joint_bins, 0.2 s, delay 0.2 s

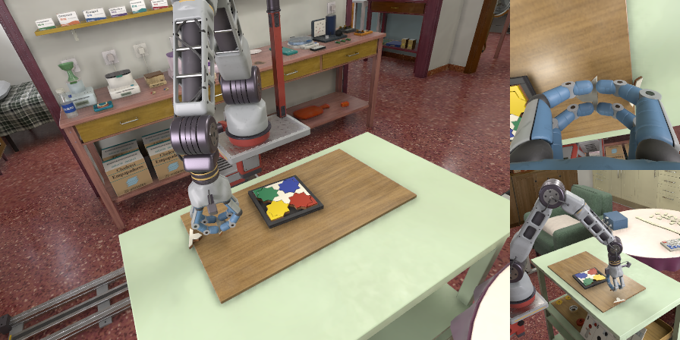R joints 35 29 113 0 38 69, 719 -289 46, 0 0 -100, -23 -97 0, 3, tips 18 -10 130, 18 9 130, -18 10 130, -18 -10 131. Torso joints 336. Base. Camera 1244 -395 557, -76 32 -57, 46 88 -12

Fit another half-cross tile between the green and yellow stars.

114 118 145 127 120 135 0 128 128 128 128 128 128 128 128 128 128 128 128 128 128 128 128
